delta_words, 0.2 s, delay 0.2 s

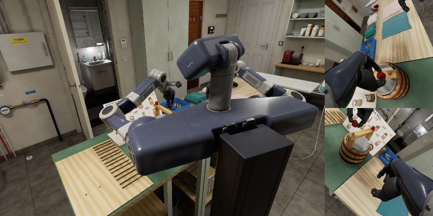R 291 453 1009, 0 100 0, -80 0 60, 19, tips 15 23 125, 15 71 126, 7 43 75, -10 40 66, -21 39 60. L 32 468 973, -1 100 0, -44 0 -90, 9, tips 16 -29 125, 15 -61 126, 6 -44 69, -10 -41 61, -21 -40 56. Base. Camera 1645, -2 45 89, 100 4 0

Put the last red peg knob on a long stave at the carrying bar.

R left 1 up 1 close 1t500500500i500500500m500500500r500500499l500500500 L right 15 down 18 away 5 cw 2 close 9t500495499i501504499m500500501r500500500l500500500 B500500500
